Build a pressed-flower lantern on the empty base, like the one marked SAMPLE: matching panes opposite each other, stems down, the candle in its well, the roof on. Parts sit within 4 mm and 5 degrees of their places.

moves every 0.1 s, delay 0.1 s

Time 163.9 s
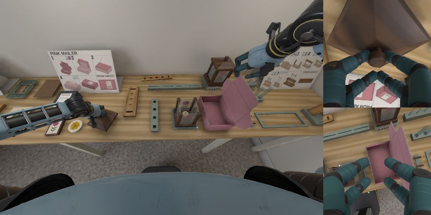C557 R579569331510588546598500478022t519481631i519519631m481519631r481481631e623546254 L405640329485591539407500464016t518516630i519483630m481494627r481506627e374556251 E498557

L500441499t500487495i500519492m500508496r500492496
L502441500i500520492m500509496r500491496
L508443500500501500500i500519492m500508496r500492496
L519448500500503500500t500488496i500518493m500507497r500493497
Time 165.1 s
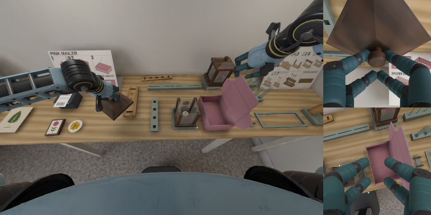C557 R579569331510588546598500478022t519481631i519519631m481519631r481481631e623545254 L445603330499591542400499499017t518516631i519483631m481494627r481506627e382546269 E498557

L571496501500519499500e538494545
L571496502500519499500t500491497i500514495m500503499r500497499e541493542
L571495502500519499500t500492497i500513495m500502499r500498499
L571495502501519499500
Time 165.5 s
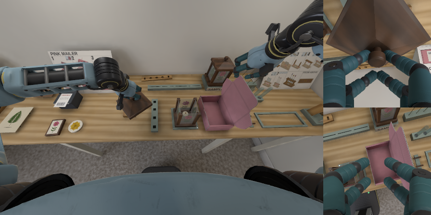C557 R579569331510588546598500478022t519481631i519519631m481519631r481481631e623546254 L471602331509591541402499522017t518516631i519483631m481494628r481507627e397544285 E498557

L571495501501519499500m500501499r500499499
L571495501500519499500e552500528
L571495502500519499500m500502499r500498499e555499524
L571495502501518499500e554500519
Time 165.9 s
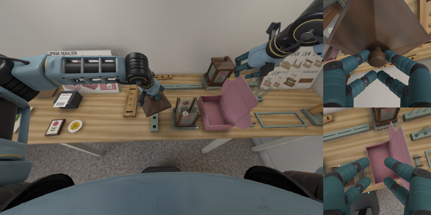C557 R579569331510588546598500478022t519481631i519519631m481519631r481481631e623545254 L494600332517591538409499541017t518516631i519483631m481493627r481507627e410544293 E498557

L570495502501518499500t500491497i500515495m500504499r500496499e557503515
L569495502501519499500e556503510
L566498502500519499500
L559504502500517499500i500514495
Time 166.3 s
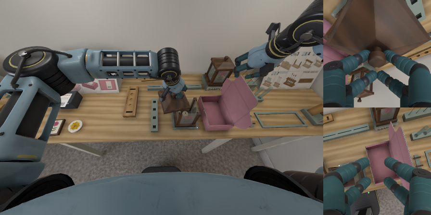C557 R579569331510588546598500478022t519481631i519519631m481519631r481481631e622546254 L523599333526591532423499564017t518516631i519483631m481494628r481507628e436544299 E498557

L545514501501512498500t500492497i500513495m500502499r500498499
L529523500501507498500m500501499r500499499
L513527500t500493498i500512496
L504524500i500511496m500501500r500499500
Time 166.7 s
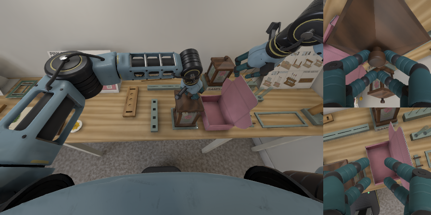C557 R578569331510588546598500478022t519481631i519519631m481519631r481481631e622545254 L539605333531591528433500574017t518516631i519483631m481493628r481507628e448549299 E498557

L499515500i500512496
Lt500492497m500501499r500499499
hold
hold
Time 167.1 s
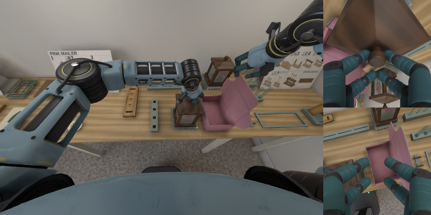C557 R578569331510588546598500478022t519481631i519519631m481519631r481481631e622545254 L540610333532591528433500574018t518517631i519483631m481493628r481507628e448551299 E498557

hold
Lt500491497i500514495m500503499r500497499
Lm500504499r500496499
Li500515494
L498498499
Li500514495m500503499r500497499
Lt500492497i500513495m500502499r500498499
L498499498
Li500512495m500501499r500499499
hold
L499500498500500501500
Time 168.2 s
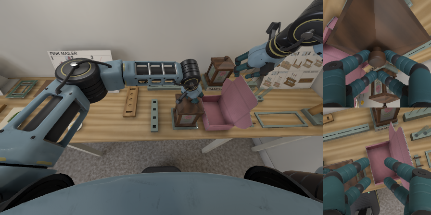C557 R578569331510588546598500478022t519481631i519519631m481519631r481481631e622545254 L540610333532591528433500574018t518516631i519482631m481493628r481507627e448551299 E498557

L501503498499500501500i500514495m500503499r500497499
L501506497t500491496i500515494m500504498r500496498
L501508497t500490496i500516494m500505498r500495498
L499509498
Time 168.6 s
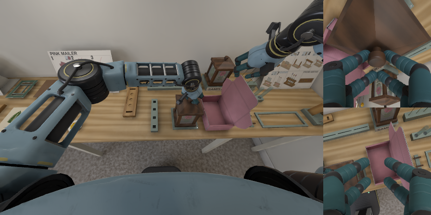C557 R578569331510588546598500478022t519481631i519519631m481519631r481481631e622545254 L540612333531591527433500574018t518516630i519483631m481494627r481507627e449552299 E498557

L498509499500500501500t500489496i500518493m500506497r500493497
L498507499m500507497
hold
Lm500506497
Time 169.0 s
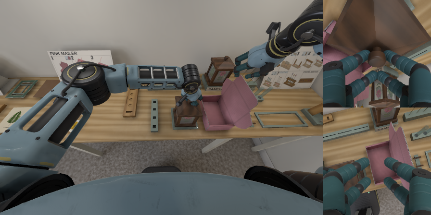C557 R578569331510588546598500478022t519481631i519519631m481519631r481481631e622545254 L540615333530591527433500574017t519516631i519483631m481494627r481506627e450554299 E498557

L499500498
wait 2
L499500499t500494498i500509497m500503499r500497499
Lt500499500i500499500m500500501r500499500
Lt500502500i500498500m500498500r500502500
Lt500504500i500496500m500496500r500504500
Lt500511500i500489500m500486501r500514501
Lt500516500i500484500m500482502r500518502
